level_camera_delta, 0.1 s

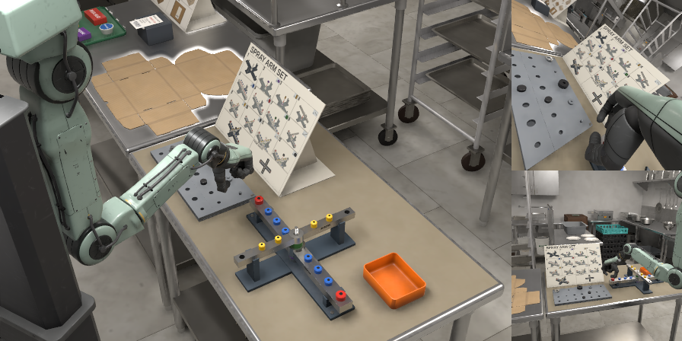R -112 1159 1412, 4 100 5, 51 -6 86, 12, tips 22 35 128, 23 78 130, 8 52 90, -14 48 80. Base. Camera 1265, -3 62 78, 100 4 0

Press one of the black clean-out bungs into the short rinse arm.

R469511542501500500499t500500500i500500500m500500500r500500500 B500500500
